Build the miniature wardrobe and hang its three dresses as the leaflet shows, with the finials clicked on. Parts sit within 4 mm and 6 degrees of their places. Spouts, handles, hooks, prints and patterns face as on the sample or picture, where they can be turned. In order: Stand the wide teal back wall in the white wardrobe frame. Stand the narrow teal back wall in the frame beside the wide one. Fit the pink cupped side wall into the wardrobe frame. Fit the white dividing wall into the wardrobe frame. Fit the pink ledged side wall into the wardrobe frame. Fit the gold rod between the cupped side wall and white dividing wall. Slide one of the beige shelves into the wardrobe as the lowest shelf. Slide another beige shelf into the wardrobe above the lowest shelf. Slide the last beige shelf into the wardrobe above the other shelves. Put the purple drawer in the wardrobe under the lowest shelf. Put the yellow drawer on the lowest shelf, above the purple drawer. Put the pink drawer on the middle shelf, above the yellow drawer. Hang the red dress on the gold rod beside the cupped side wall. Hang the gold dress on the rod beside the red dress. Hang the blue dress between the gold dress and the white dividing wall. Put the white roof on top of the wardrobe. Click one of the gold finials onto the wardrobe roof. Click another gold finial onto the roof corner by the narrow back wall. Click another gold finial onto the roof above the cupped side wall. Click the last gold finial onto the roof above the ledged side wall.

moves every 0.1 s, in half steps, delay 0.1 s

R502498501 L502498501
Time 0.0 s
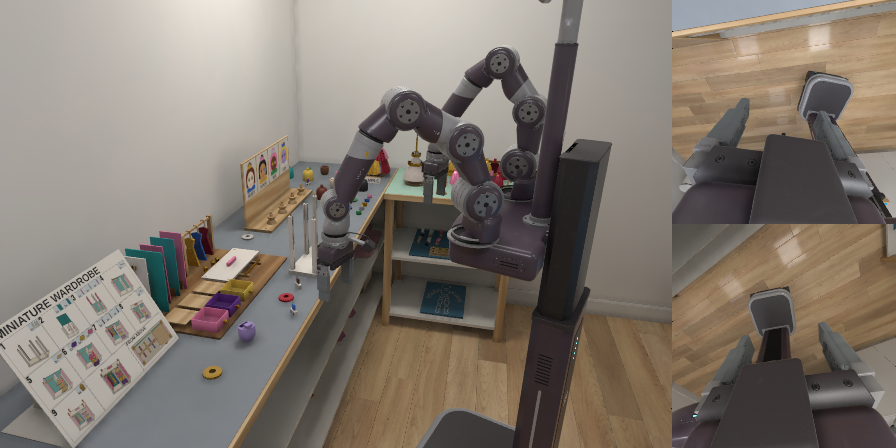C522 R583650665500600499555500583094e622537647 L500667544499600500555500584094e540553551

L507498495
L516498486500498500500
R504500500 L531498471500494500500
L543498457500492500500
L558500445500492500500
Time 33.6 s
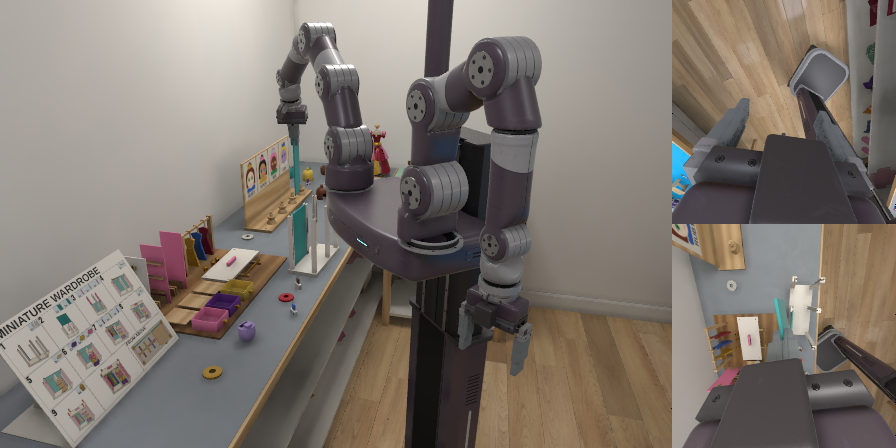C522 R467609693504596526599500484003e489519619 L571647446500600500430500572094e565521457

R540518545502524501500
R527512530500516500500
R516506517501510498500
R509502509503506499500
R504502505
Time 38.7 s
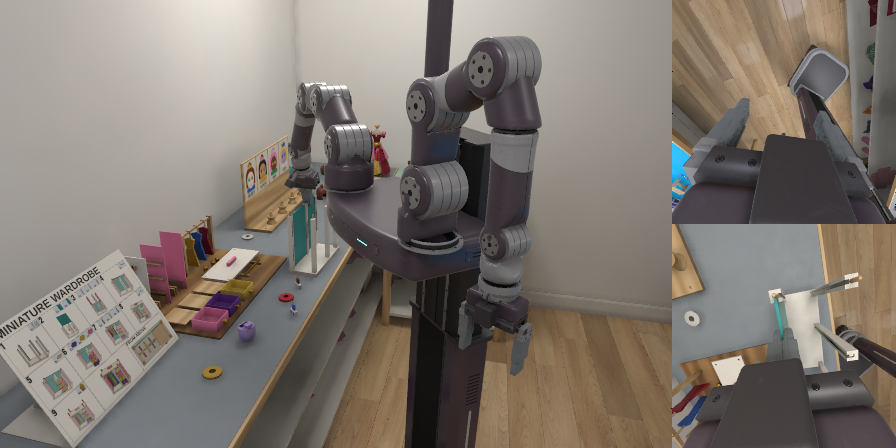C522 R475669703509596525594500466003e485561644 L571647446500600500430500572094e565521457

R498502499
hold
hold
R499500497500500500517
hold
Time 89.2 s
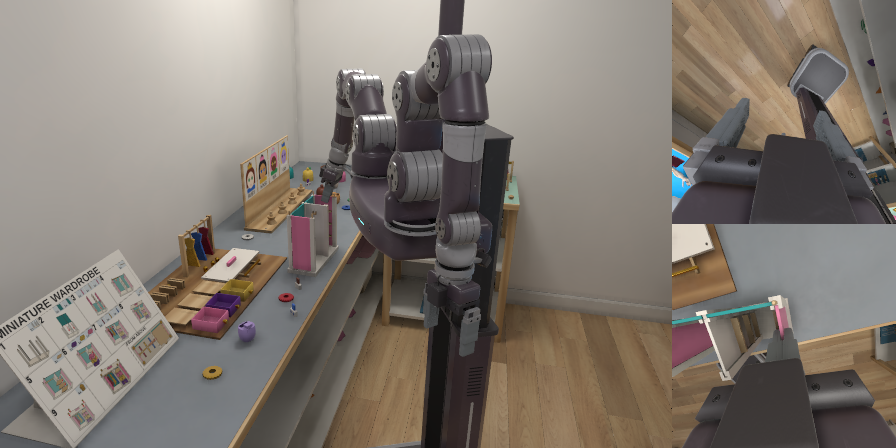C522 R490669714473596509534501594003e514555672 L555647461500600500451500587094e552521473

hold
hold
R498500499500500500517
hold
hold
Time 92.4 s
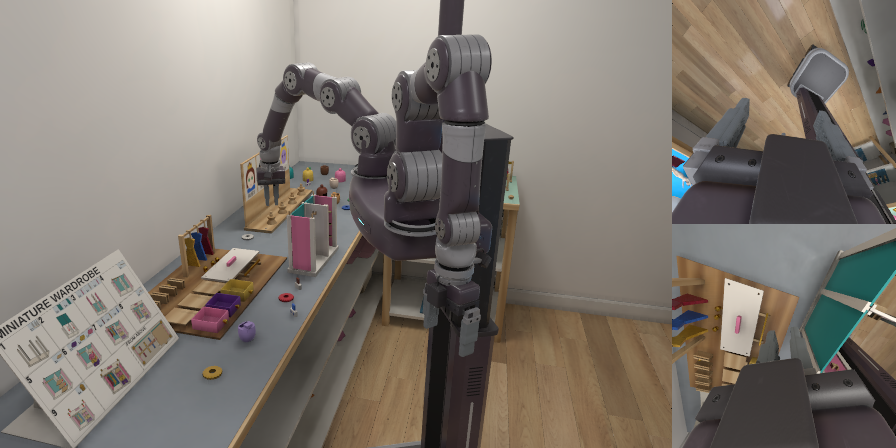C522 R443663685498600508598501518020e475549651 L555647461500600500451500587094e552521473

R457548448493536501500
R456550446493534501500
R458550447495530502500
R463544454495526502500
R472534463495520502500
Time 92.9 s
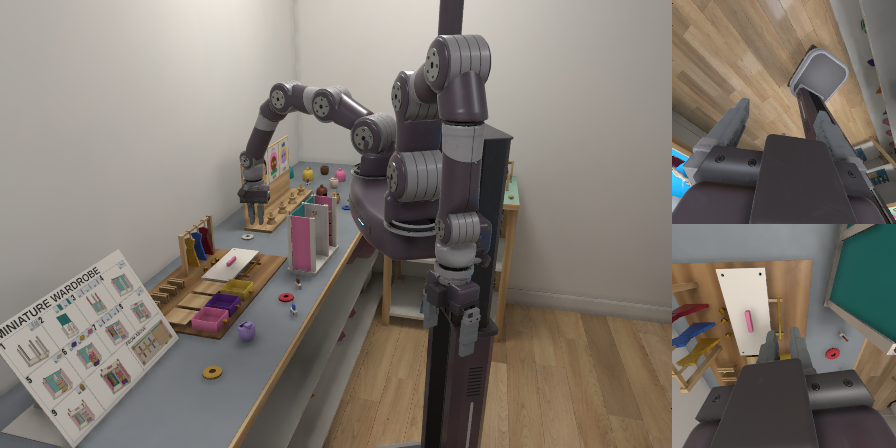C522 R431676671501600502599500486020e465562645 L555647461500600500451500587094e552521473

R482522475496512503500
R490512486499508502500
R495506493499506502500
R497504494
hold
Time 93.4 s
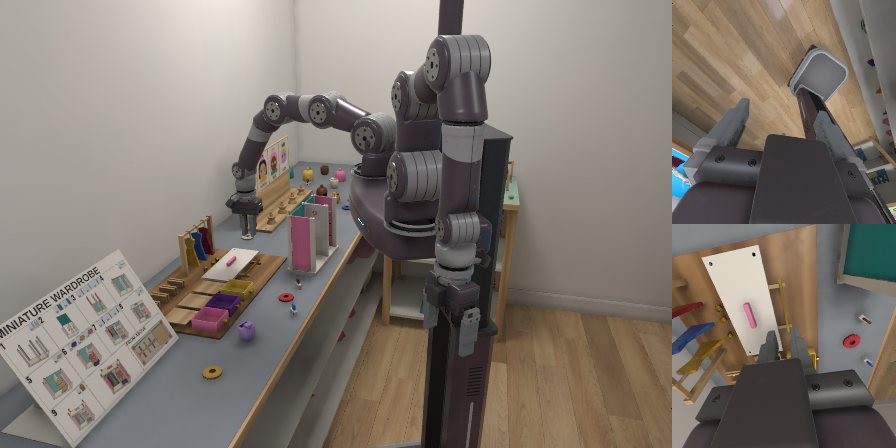C522 R426682664500600499596500473020e462568642 L555647461500600500451500587094e552521473

hold
hold
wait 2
R504498502
hold
hold
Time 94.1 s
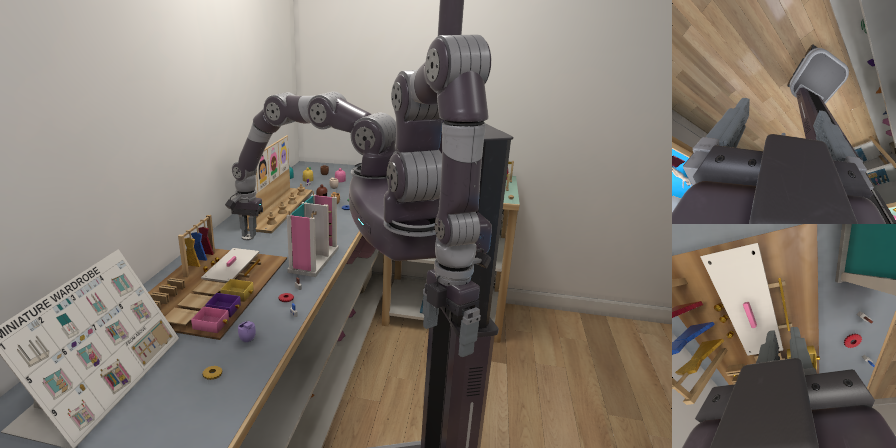C522 R426683664500600499596500473020e462569642 L555647461500600500451500587094e552521473

R503498499
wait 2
R501506498e496504503 L503508499e501510503
R501522498e496520503 L503524499e500526500
R503538499e497538501 L500540500e503538490
R500540500e499542502 L500542500e501540489
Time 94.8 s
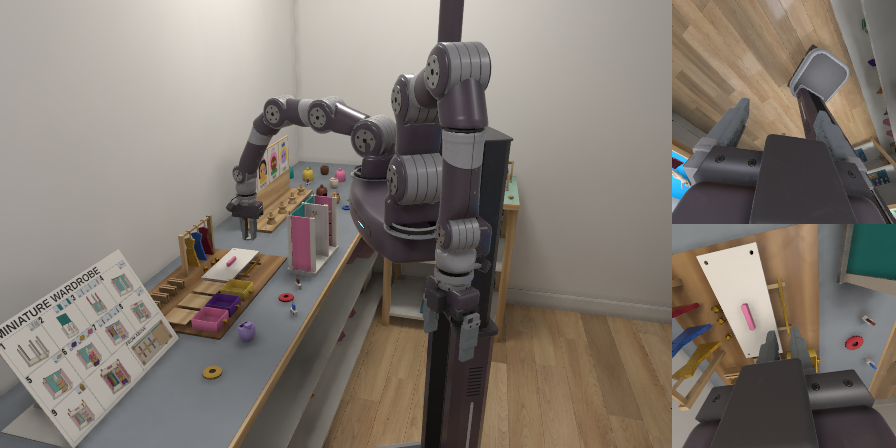C522 R427686664500600499596500473020e462571643 L555651461500600500451500587094e552524473

R500534500e500536500 L501536498e502536496
R503530499e500532500 L503530499e499532502
R503530499e500532500 L503530499e499532502
R500530500e500532500 L502532501e500532500
R501530498e500530500 L500530500e499532502
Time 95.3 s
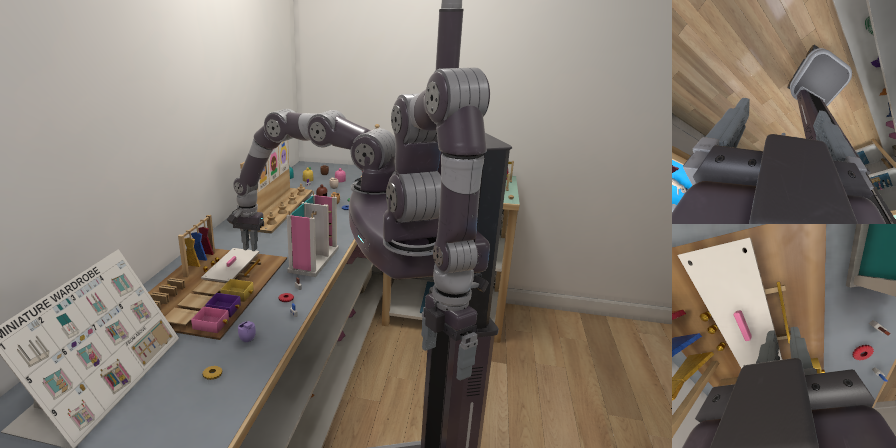C522 R426697664500600499596500473020e462581643 L555661461500600500451500587094e552534472

R503530499e500530500 L501530498e500530500
R503528499e500528500 L501528498e501530503
R501516498e503520499 L503518499e499522511
R500504500e503508499 Le498510512
hold
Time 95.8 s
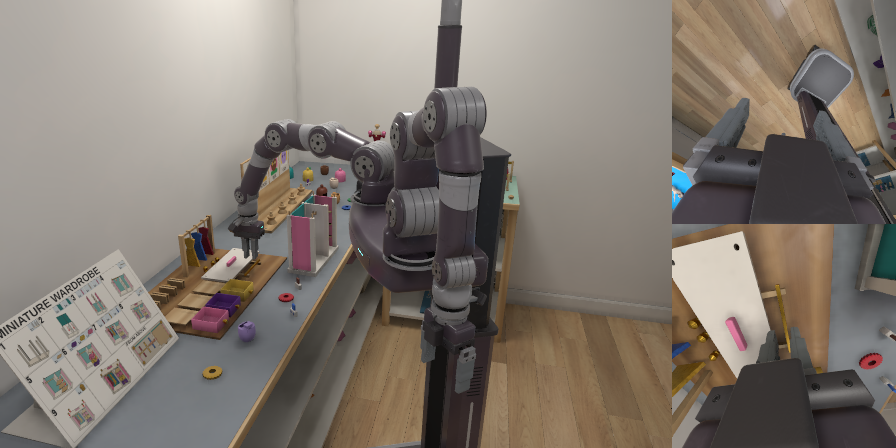C522 R426703664500600499596500473020e462589643 L555668461500600500451500587094e552542473

L500500500
hold
hold
R501502498500500500495
R501504498
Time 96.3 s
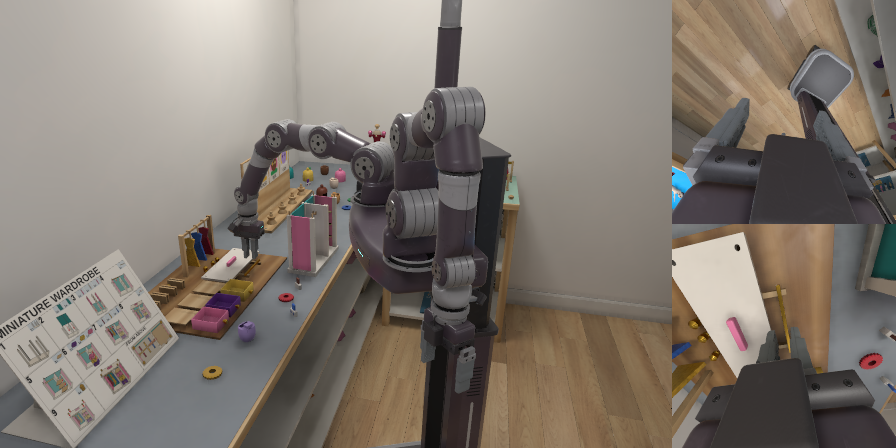C522 R426703664500600499596500473020e462589643 L555668461500600500451500587094e552542474

hold
hold
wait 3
R504510502
R507522504502502501500
R505530503
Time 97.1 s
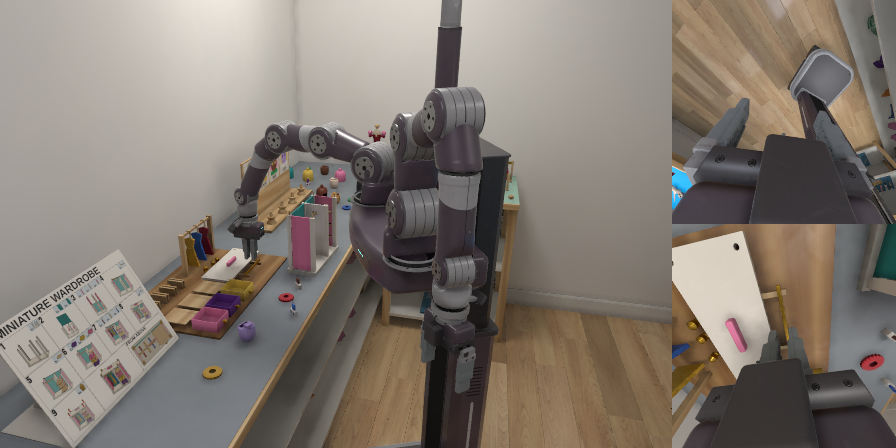C522 R426705664500600499596500473015e462591643 L555668461500600500451500587094e552542473

R504532502
R502526501
R501518498
R501512498
R500506500
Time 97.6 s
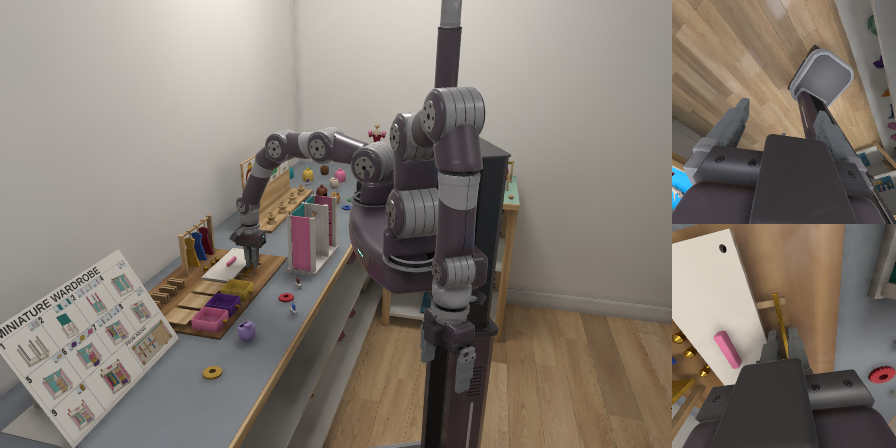C522 R427713665500600500596500473015e461597643 L555668461500600500451500587094e552542473

hold
hold
R503498499500500500485
hold
hold
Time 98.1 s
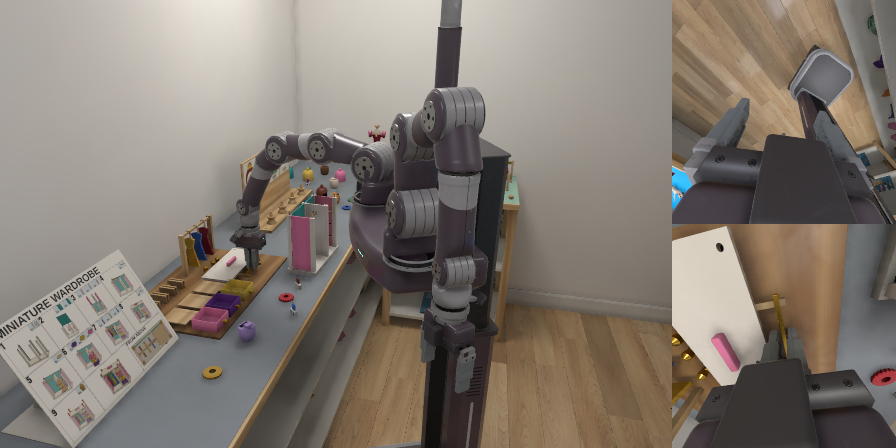C522 R427714665500600500596500473005e461598643 L555668461500600500451500587094e552542473

hold
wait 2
R501486498
R501472498
R501456498
R504446500
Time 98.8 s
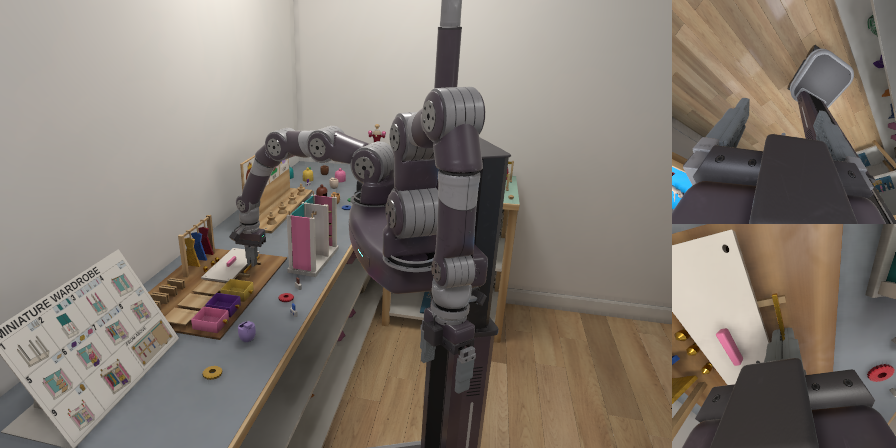C522 R427710665500600500596500473005e461595643 L555668461500600500451500587094e552542473

R510436507 L503500499
R517430515
R526422525499502497500
R532414530
R535410532500502500500
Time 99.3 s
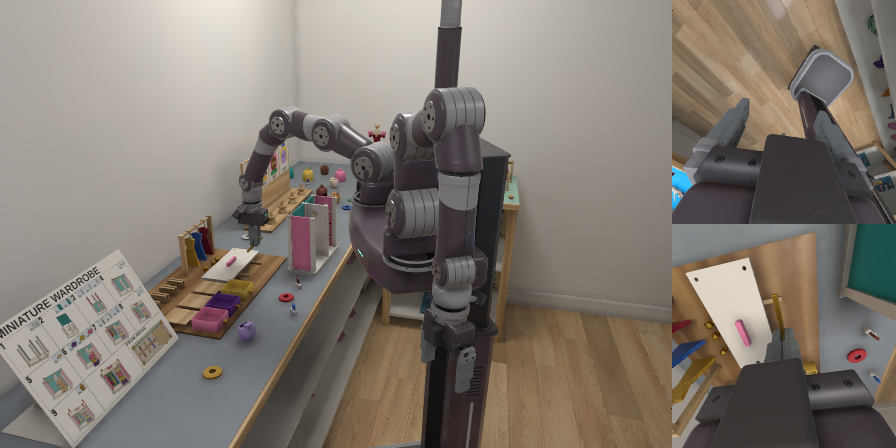C522 R431691669500600500596500472005e465579644 L555668461500600500451500587094e552542473

R539408529500502500500
R548410525
R556416522499502497500
R565424514499504497500
R575430507
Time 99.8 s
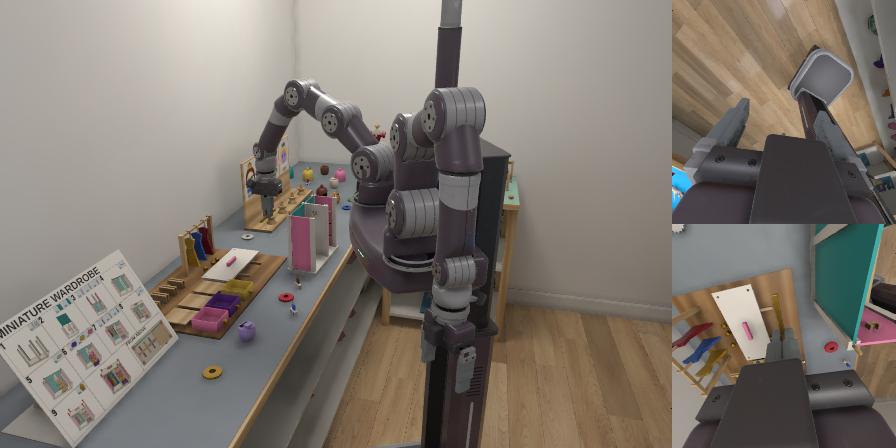C522 R443667676499600500595501470005e477559646 L555668461500600500451500587094e552542473

R584440503498504499500
R588456501498504499500
R583480500
R574502500501502498500
R559520499501504498500
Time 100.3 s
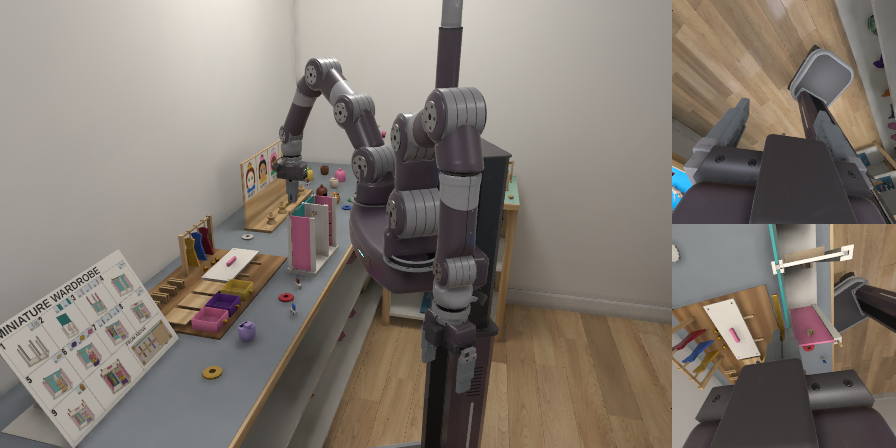C522 R465656678499600499595501467005e492544644 L555668461500600500451500587094e552542473

R545528501
R531524501
R518516500
R510508498
R505504498500502500500
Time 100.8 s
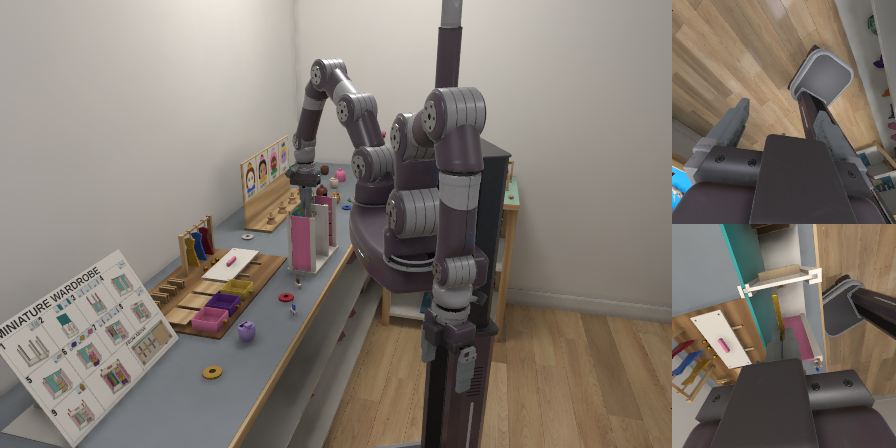C522 R475662678500600500594500466005e496544647 L555668461500600500451500587094e552542473

hold
hold
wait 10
R503504499500498500500
R506512501
R506518501498498499500
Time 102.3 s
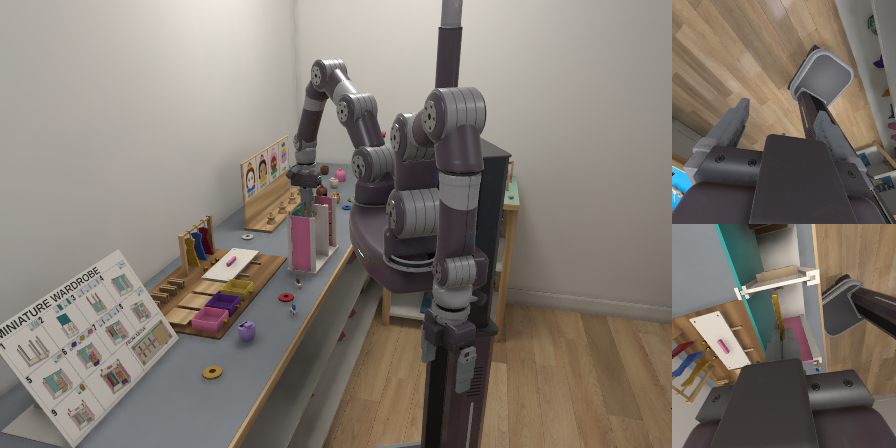C522 R475663678500600500594500466005e496545647 L555668461500600500451500587094e552542473

R503520499
R501522498
R502522501
R502518501
R500514500
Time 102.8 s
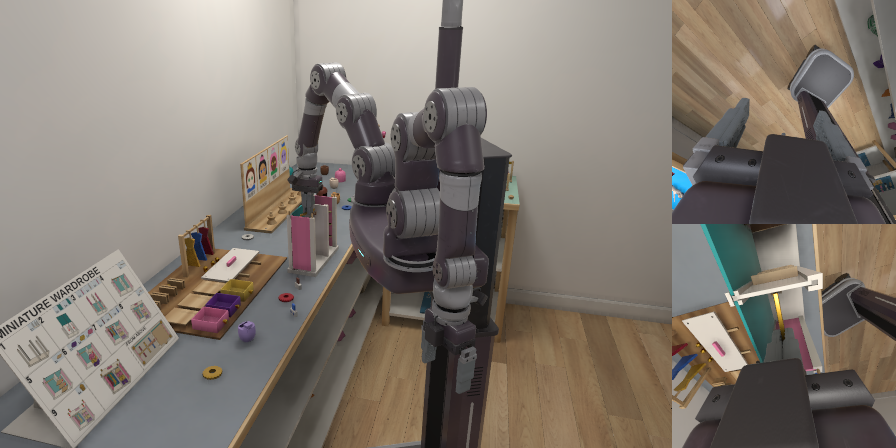C522 R476667678499600498594500466005e496549650 L555668461500600500451500587094e552542473

hold
hold
hold
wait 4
R500506500505500498500
R501506498505502498500
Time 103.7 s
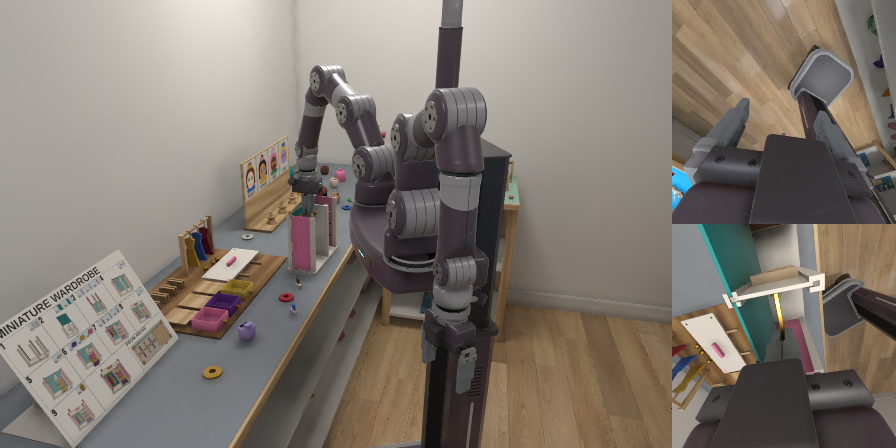C522 R476668678499600498594500466005e495549651 L555668461500600500451500587094e552542473

R501506498505502498500
R500508500505502498500
R500510500504502497500
hold
hold
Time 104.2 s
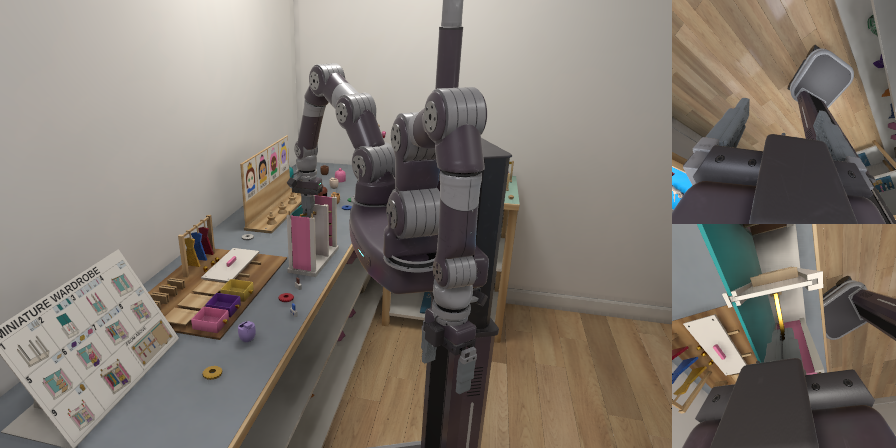C522 R476668678500600501594500465005e495549650 L555668461500600500451500587094e552542473

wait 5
R501510498501502498500
R501512498500504500500
R501514498498504499500
R501516498
hold
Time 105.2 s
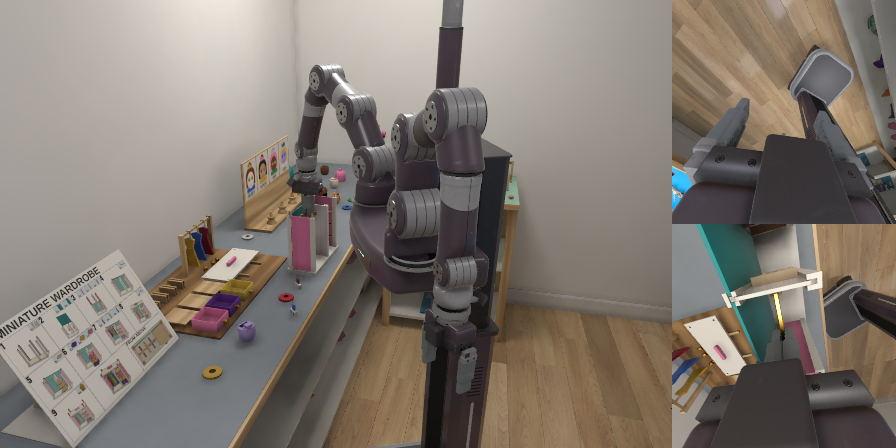C522 R476668678500600501593500464005e495549650 L555668461500600500451500587094e552542473

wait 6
R502518496498504499500
R502520496498506499500
R502526496496506498500
R502532496
R502536496
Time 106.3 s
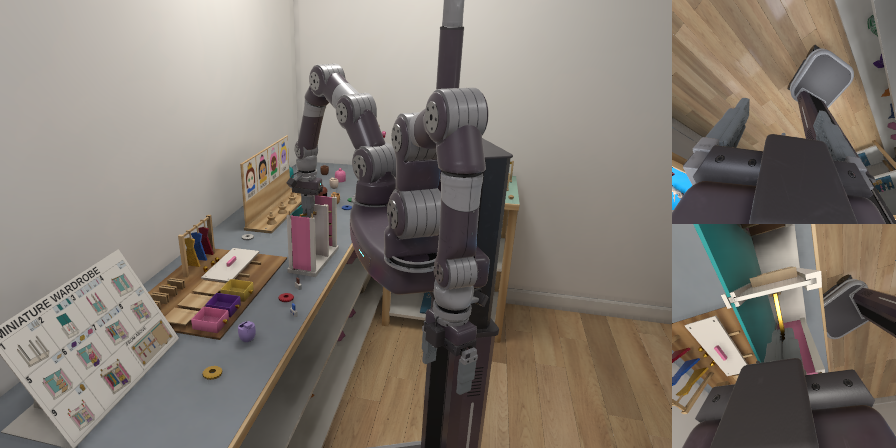C522 R476669678500600501593501463005e495549650 L556668461500600500451500587094e552542473

R502538496
R502532496
R502526496
R502526496
hold
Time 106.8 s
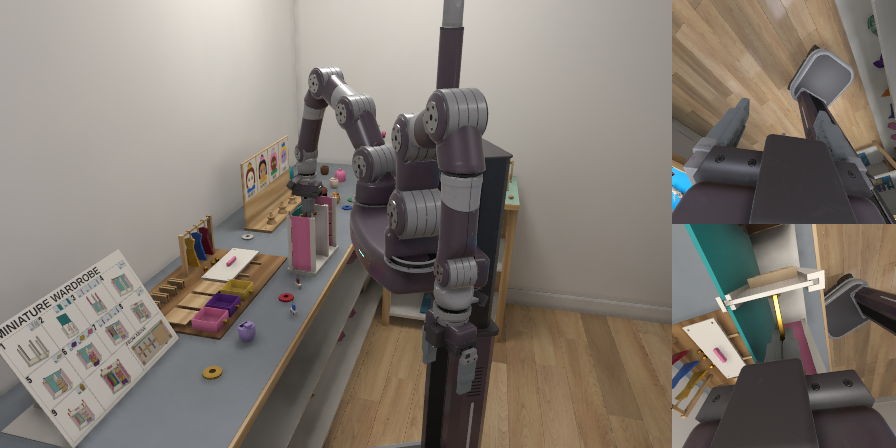C522 R476671678500600501593500462005e494551651 L555668461500600500451500587094e552542473

hold
R502520496
R502514496
R502508496
R502504496
R502502496
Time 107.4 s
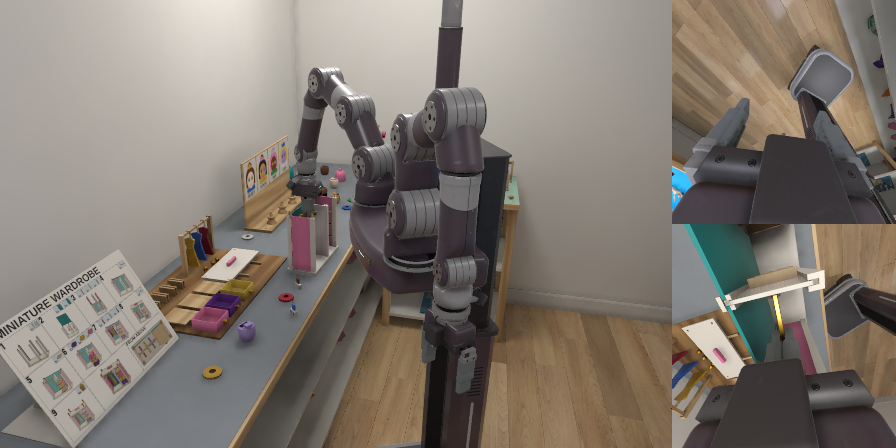C522 R476671678500600500593500462005e494551651 L555668461500600500451500587094e552542473

R502500496
hold
hold
R502500496
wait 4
R502502496500502500500
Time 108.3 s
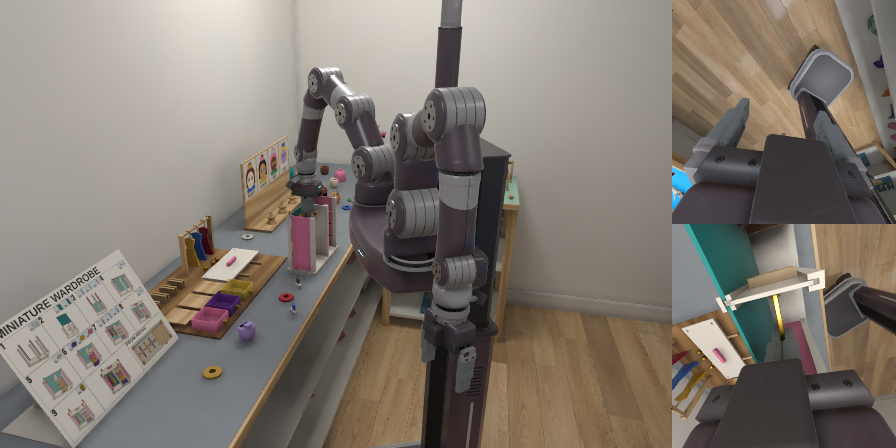C522 R476671678501600500592499462005e494551651 L555668461500600500451500587094e552542474

R502506496502504501500
R502508496
R502510496
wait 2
R504504497
R504498497
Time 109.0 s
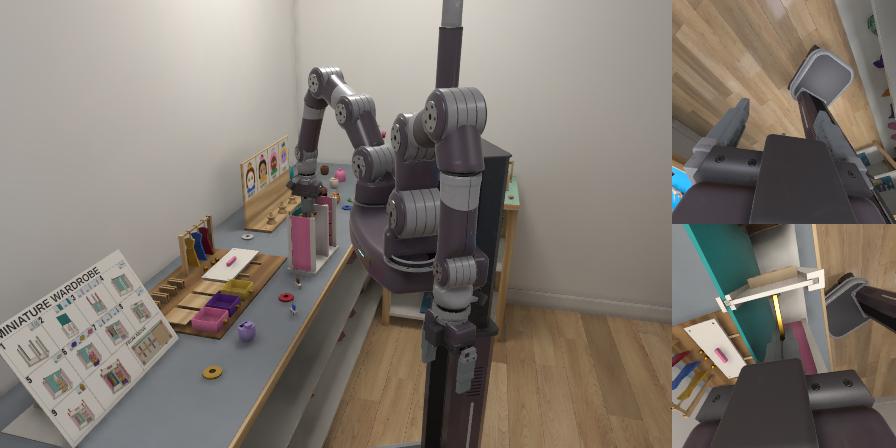C522 R476671678499600501592501461005e494551651 L555668461500600500451500587094e552542473

R501494498
R501490498
R501488498
R501492498
R501496498
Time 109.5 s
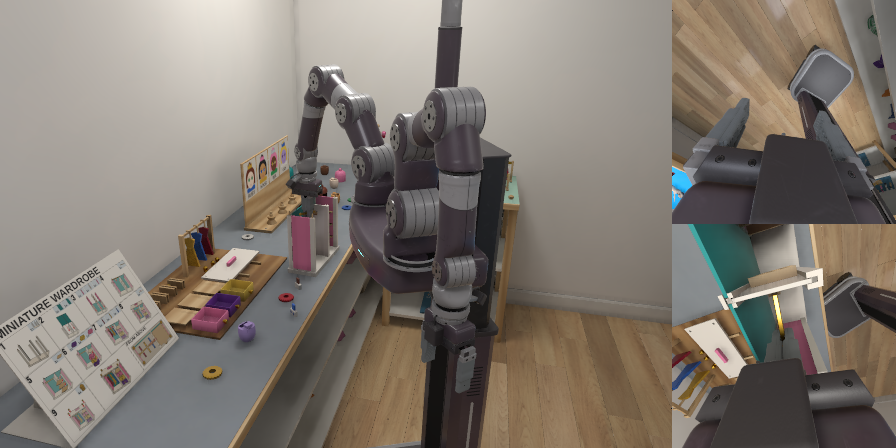C522 R476670677500600501592500461005e495549650 L555668461500600500451500587094e552542474

hold
hold
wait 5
R499504502
R498508504
R497512501
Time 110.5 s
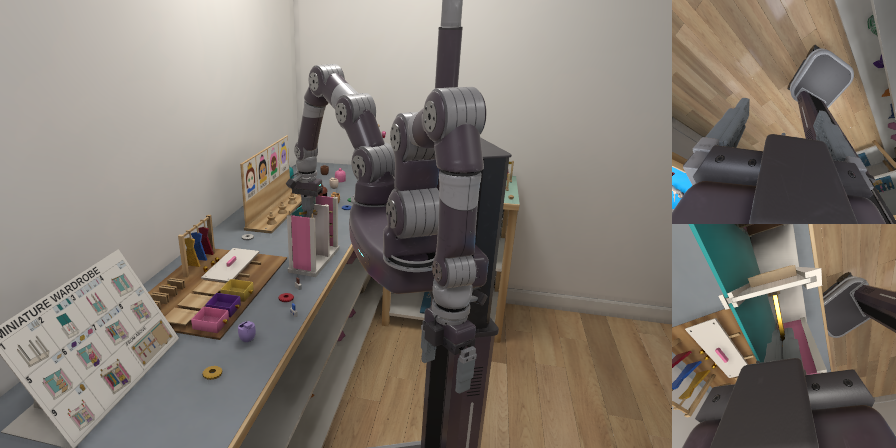C522 R476669678500600501592500460005e495549650 L555668461500600500451500587094e552542473

R497516501
R499516502
R499518502
hold
hold
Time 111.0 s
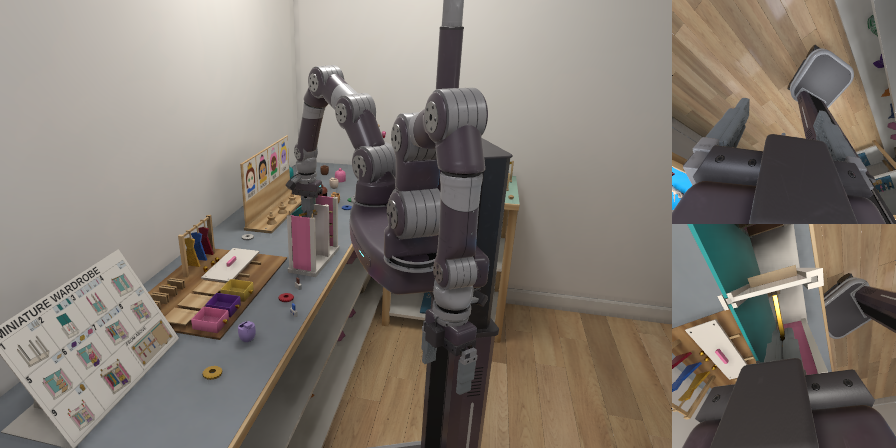C522 R476670677500600502592500460005e494550651 L555668461500600500451500587094e552542473

hold
R499512502
R499506502
R499500502
R499496502
R500494500
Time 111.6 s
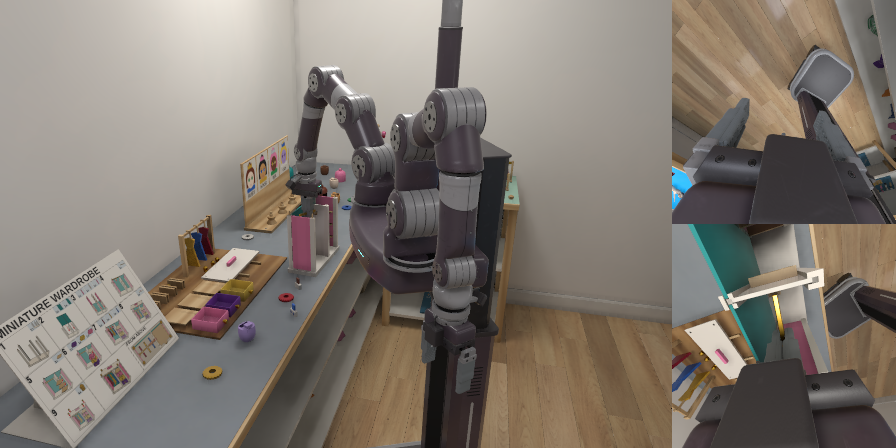C522 R476670678500600501592500460005e494550650 L555668461500600500451500587094e552542473

R501492498
hold
hold
hold
hold
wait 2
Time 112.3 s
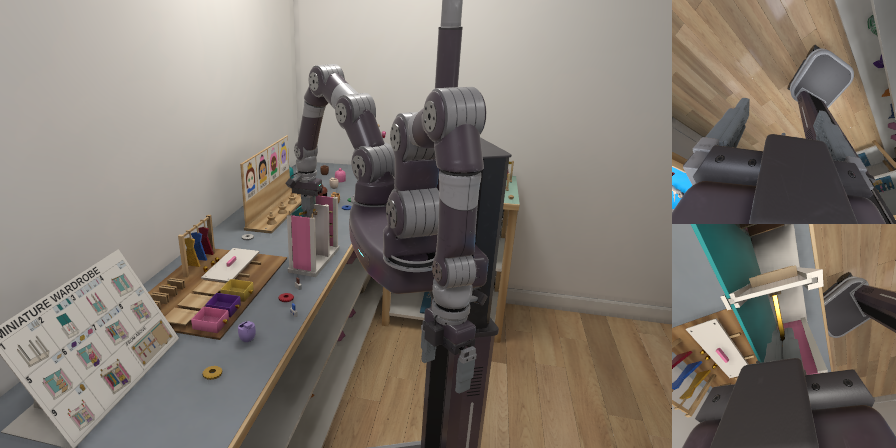C522 R476669678500600501592500460005e495549650 L555668461500600500451500587094e552542473

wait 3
R501504498
R503508499500498500500
R501510498
R501512498
R501514498
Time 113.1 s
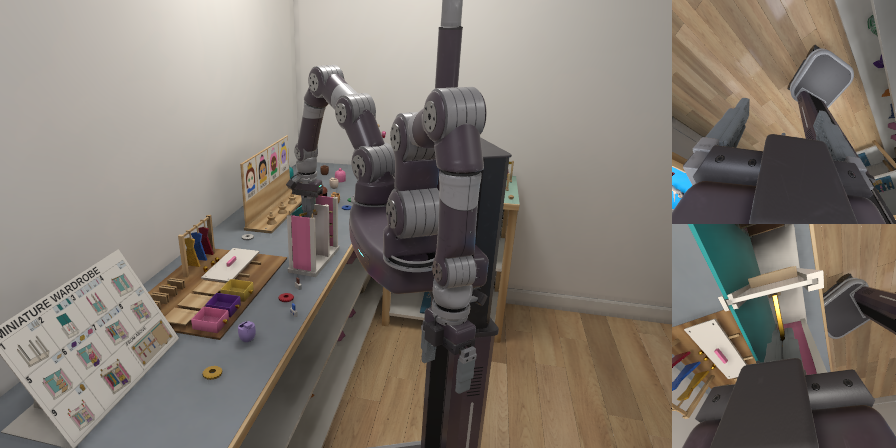C522 R476670678500600501592500461005e494550650 L555668461500600500451500587094e552542473

R500516500
hold
hold
R501510498
R501504498
R501500498
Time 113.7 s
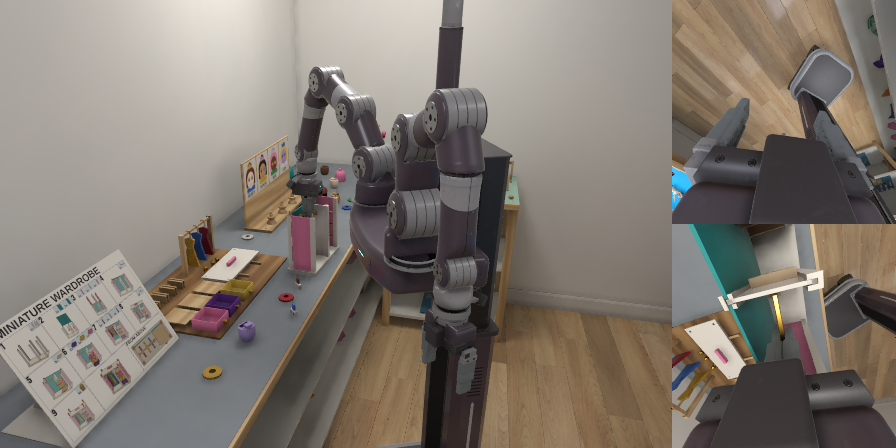C522 R476670678500600501592500461005e494550651 L555668461500600500451500587094e552542473

R501496498
R501492498
R500492500
hold
hold
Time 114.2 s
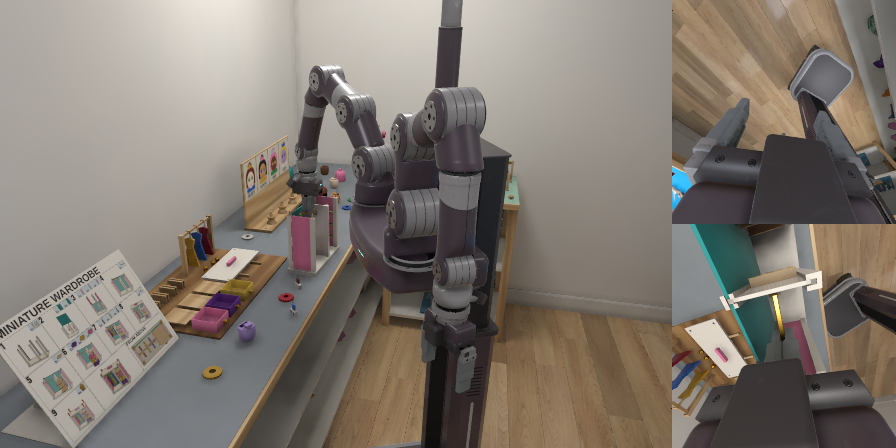C522 R476669678500600501592500461005e495549650 L555668461500600500451500587094e552542474

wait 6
R498504499
R496508498
R496510498
R498510499
R500512500
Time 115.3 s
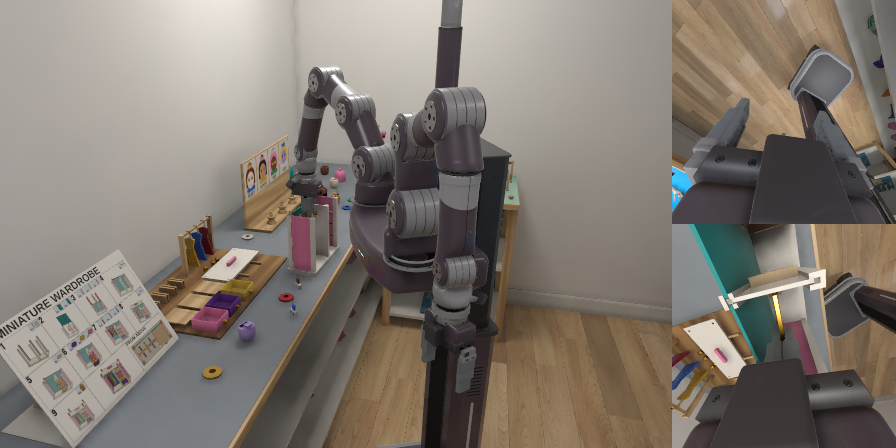C522 R476670678500600500592500461005e494550651 L555668461500600500451500587094e552542473

R500512500
R499510502
hold
hold
R501498503
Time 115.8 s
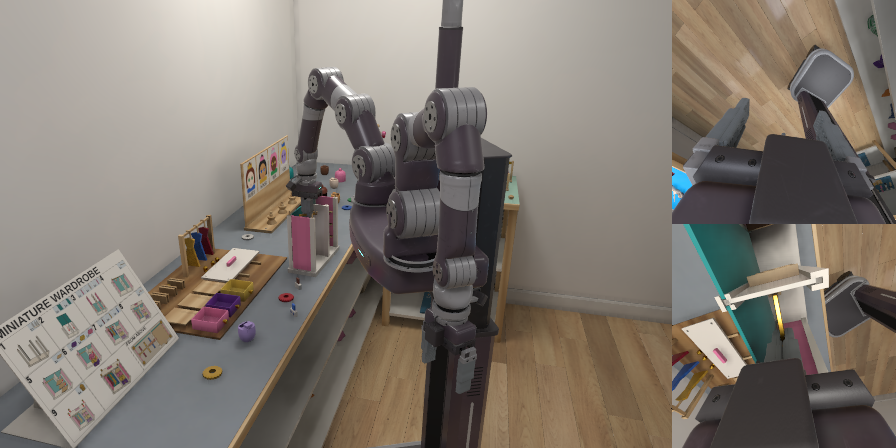C522 R476672677500600499592500461005e494552651 L555668461500600500451500587094e552542473

R501492503
R500488500
R501488498
R501490498
R499492497
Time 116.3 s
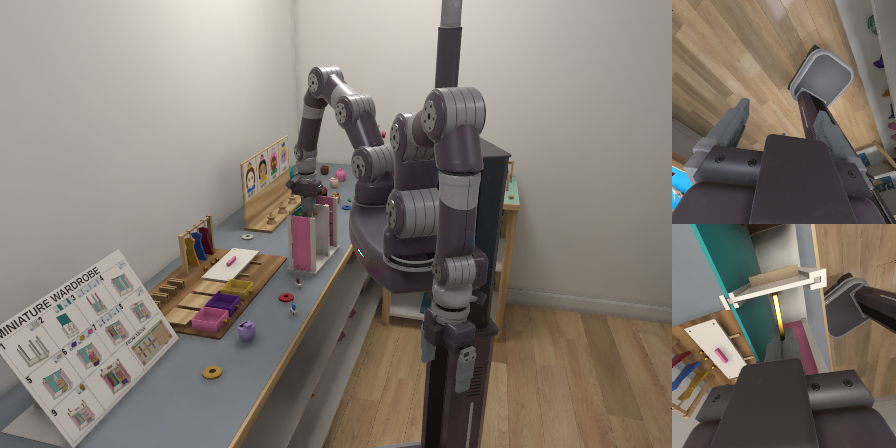C522 R476670678500600501592500461005e494550650 L555668461500600500451500587094e552542473

hold
R500498500
hold
hold
hold
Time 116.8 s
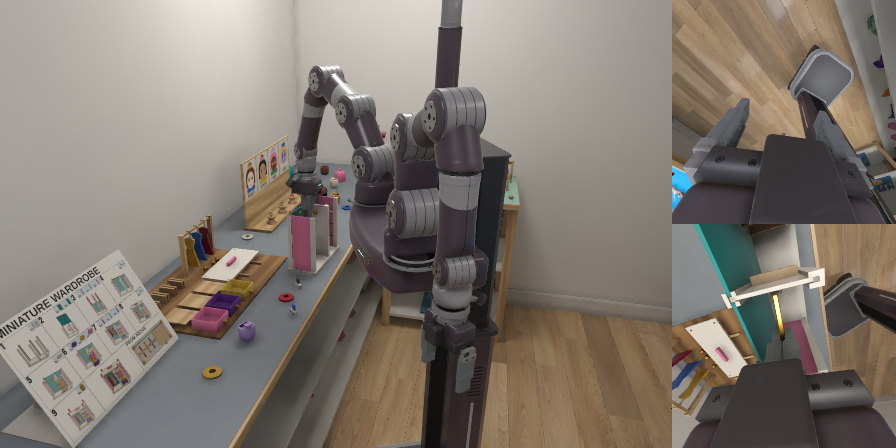C522 R476669678500600501592500461005e495549650 L555668461500600500451500587094e552542473

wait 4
R501500498503500499500
R499500497
R499498497505500498500
R499498497505498498500
R499500497505498498500
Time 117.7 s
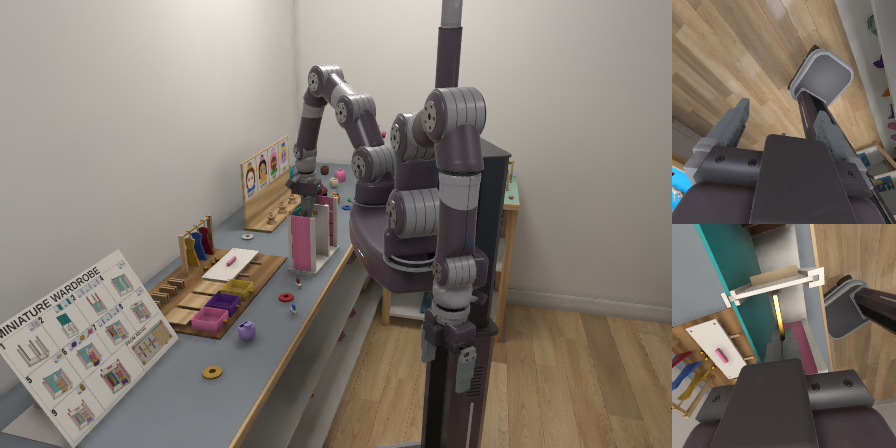C522 R476669678501600503592500461005e494549649 L555668461500600500451500587094e552542473

R501500498505500498500
R500498500505500498500
R500498500505500498500
R499500497505500498500
R500500496505500498500
